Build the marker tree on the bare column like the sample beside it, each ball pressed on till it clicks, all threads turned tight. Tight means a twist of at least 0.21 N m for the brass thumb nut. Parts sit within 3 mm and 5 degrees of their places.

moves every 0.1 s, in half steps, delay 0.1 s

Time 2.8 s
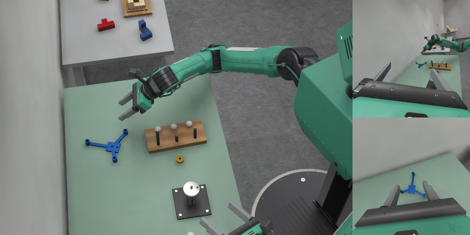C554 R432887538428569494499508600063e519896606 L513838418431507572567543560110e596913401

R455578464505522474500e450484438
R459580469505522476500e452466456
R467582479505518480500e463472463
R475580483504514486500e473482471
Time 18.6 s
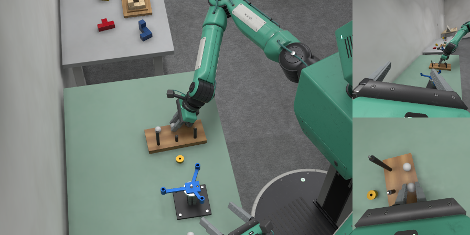C554 R479917547449586492485500599022e531846639 L513838418431507572567543560110e596912401

R509466470
R510468454500500502500
R514474443e451512462
R512482452
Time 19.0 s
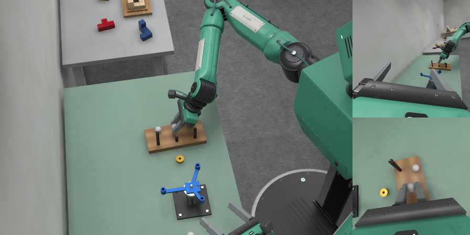C554 R481911538449586492485500599022e524848633 L513838418431507572567543560110e596912401

R509490468
R508496486
hold
R502498500
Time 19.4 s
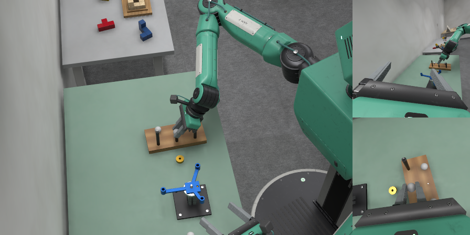C554 R482909534449586492485500599022e521849630 L513838418431507572567543560110e596913401

hold
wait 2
R502500498
R502504498
R502506498
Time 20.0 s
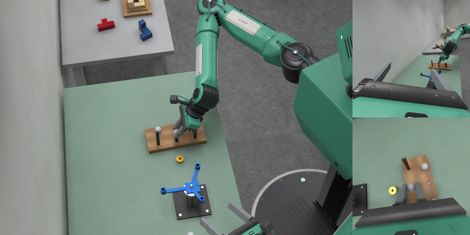C554 R482910534449586492485500599022e521849630 L513838418431507572567543560110e596913401

R502508498
R502508498
R502508500
R504508500
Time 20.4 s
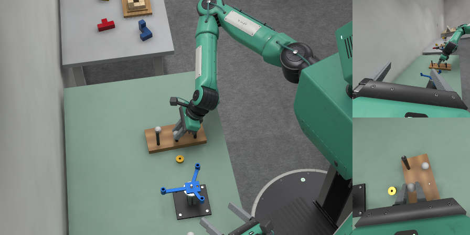C554 R482912533449586492485500599022e520850629 L513838418431507572567543560110e596912401

R504512500
R502516500
R502520500
R502524500
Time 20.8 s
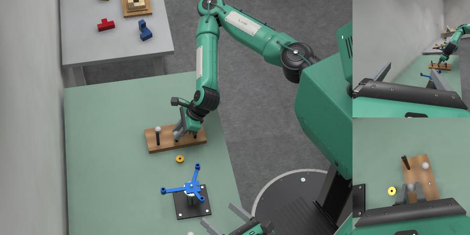C554 R482912533447585492485500599022e520850629 L514838418431507572567544560110e596912401

R500498500500500498500
hold
hold
R504498500
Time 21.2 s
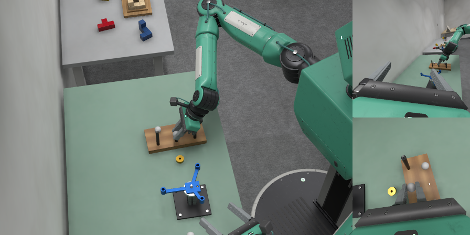C554 R482912533448585492485500599022e520850629 L513839418431507572567543560110e596913401

hold
hold
R504478500500500498500
R504456498
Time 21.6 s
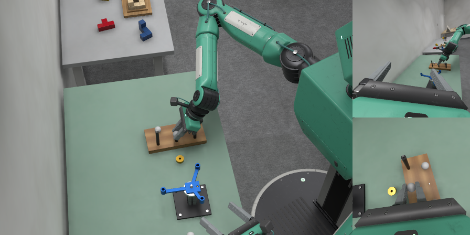C554 R482912533448585492485500599022e520850629 L513838418431507572567543560110e596912401

R506436492500498500500
R509426480502496500500
R520424455500488500500
R532430429500478500500
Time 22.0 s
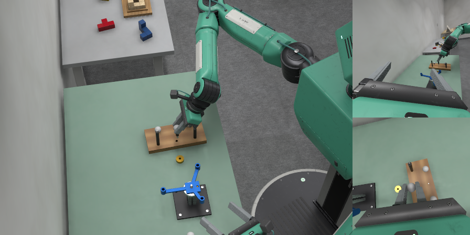C554 R484896528450586490480500598022e518848627 L513838418431507572567543560110e596913401

R537438415500474500500e444494442
R541446411498472500500e444490432
R543452408498472502500e443492424
R543458406498472502500e443492416
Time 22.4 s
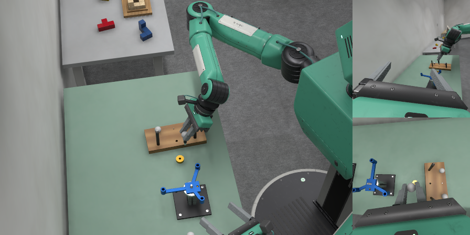C554 R492885512452586480463501593022e509846617 L513839418431507572567543560110e597912401

R541466411498476502500 Le498500498
R539476419498478502500e457496423
R530492441498486500500
R519510467498494500500
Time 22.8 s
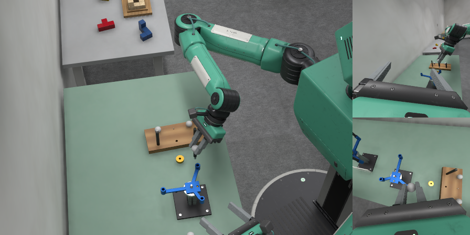C554 R500879493455585471447501585022e498844599 L513839418431507572567543560110e596913401

R508508486
hold
hold
hold
hold
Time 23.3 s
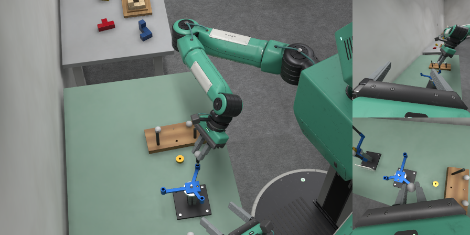C554 R501881490456585470446501584022e496846594 L513838418431507572567543560110e596913400

hold
hold
R502500502
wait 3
R502500500
R502504502
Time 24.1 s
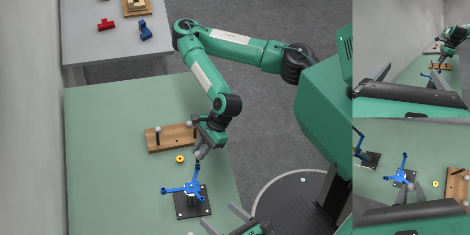C554 R501881491456585470446501584022e496846594 L513838418431507572567543560110e596913400

R502506502
R504508502
R504508500
R502508500
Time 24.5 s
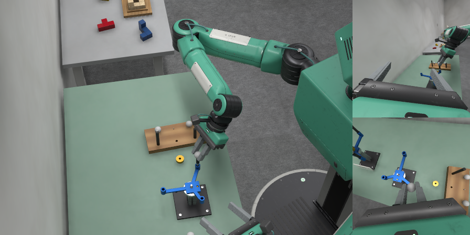C554 R501883491456585470446501584022e496847595 L513838418431507572567543560110e596913400

R502508500
R502508500
R502506500502498500500
R502506500
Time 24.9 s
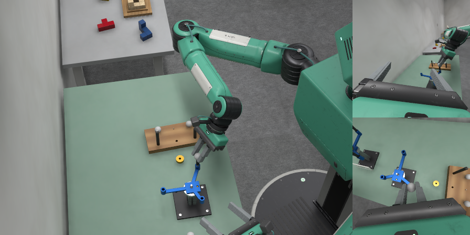C554 R501885491456585470446501584022e496848595 L513838418431507572567543560110e596913400

R502508500
R502508500
R502506500
hold
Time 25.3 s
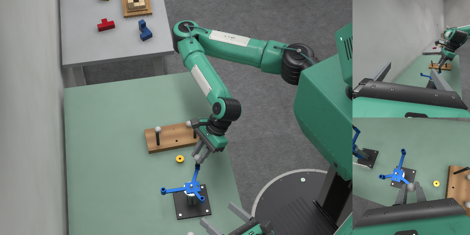C554 R501887491456585471446501584022e496849595 L513838418431507572567543560110e596913400

hold
hold
R502498500500500500520
hold
hold
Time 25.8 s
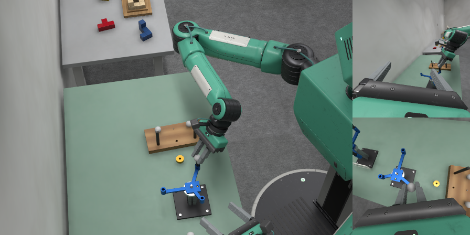C554 R501887491456585471446501584037e496849595 L513838418431507572567543560110e596913400

hold
hold
hold
hold
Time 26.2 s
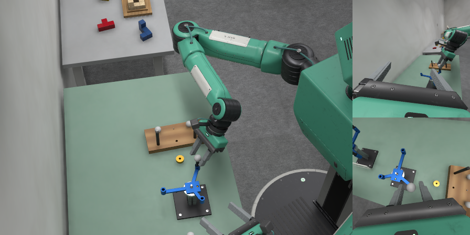C554 R501887491456585471446501584042e496849595 L513838418431507572567543560110e596913400

hold
hold
R504480500
R502460502500500500508
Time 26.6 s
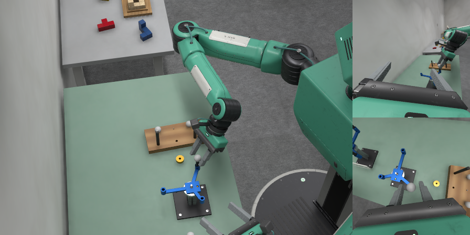C554 R501887491456585471446501584042e496849595 L513838418431507572567543560110e596913400

R496450508502500500500
R489452516504498498500
R479472531510490496500
R469494543516482493500
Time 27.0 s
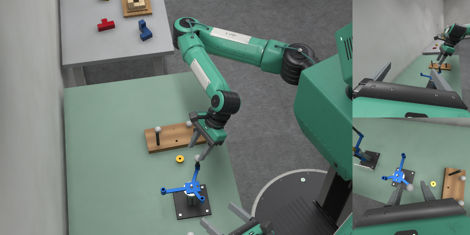C554 R499877493458586472444500583050e498844599 L513838418431507572567543560110e596913400

R466512551520476491500
R468524551522474489500e524498545
R474534545522474489500
R477540539520474489500
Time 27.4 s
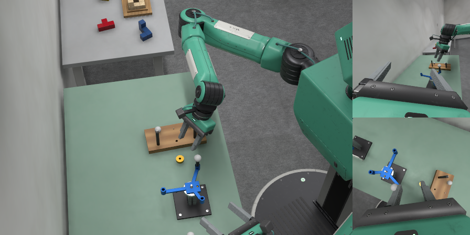C554 R491881504469593479430493571050e503844609 L513838418431507572567543560110e596913400

R481550533520474487500
R487556528520474487500
R493558522518472487500
R497560518516472487500
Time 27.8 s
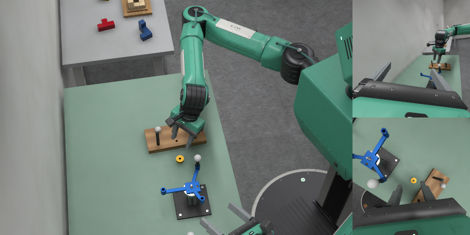C554 R487893511482598488416491554050e505847611 L513839418431507572567543560110e596913400

R500562514516472485500
R502562510514472486500
R502562506512474486500
R504562506512476488500e489518480
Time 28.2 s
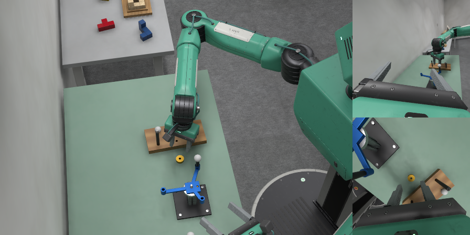C554 R487905514493600495407495536050e504851609 L513838418431507572567543560110e596913400

R504556504508484492500e492512486
R504542500
R502520500
hold
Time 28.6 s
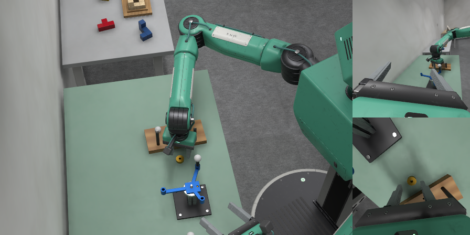C554 R487918514500600500403500524050e502854607 L513838418431507572567543560110e596913400

hold
hold
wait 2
R502512498500496500491
R500528498500492500500
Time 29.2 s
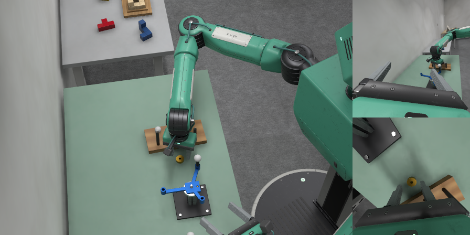C554 R487918515500600500403500524050e502854607 L513838418431507572567543560110e596913400

R500532498
R500526498
R502514500
hold
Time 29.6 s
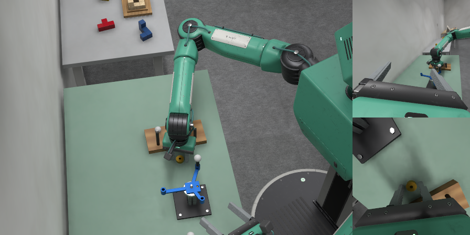C554 R486925514500600500402500521041e502857606 L513838418431507572567543560110e596913400

hold
R502498500500500500460
hold
hold
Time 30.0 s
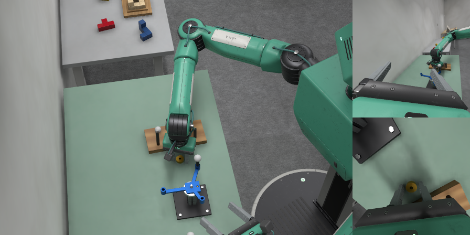C554 R486926514500600500402500521028e502857606 L513838418431507572567543560110e596913400

hold
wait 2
R502478500
R502454498500498500500
R502426496500492500500
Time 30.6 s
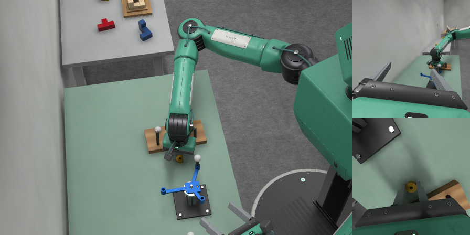C554 R486923514500600500402500521028e502855606 L513839418431507572567543560110e596913400

R502406494500486500500
R504398492500476500500
R504398488502466500500e487462482
R505398480502462500500e483460473
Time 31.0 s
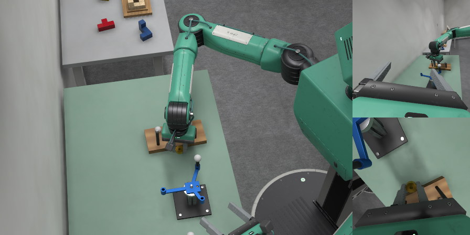C554 R487903513500600500400500506028e501848605 L513838418431507572567543560110e596913400

R507400472500462500500
R511410458500464500500
R514424441500464500500
R517450425500464500500
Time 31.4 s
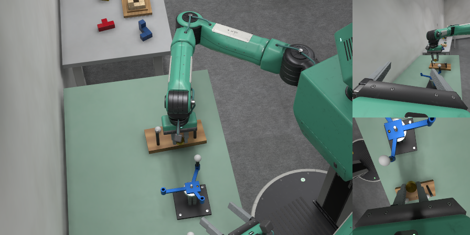C554 R488884507500600500402500481028e498843599 L513838418431507572567544560110e595913400

R519476413500464500500
R523502407500464500500
R523520405500464500500e477502405
R521540415498466502500
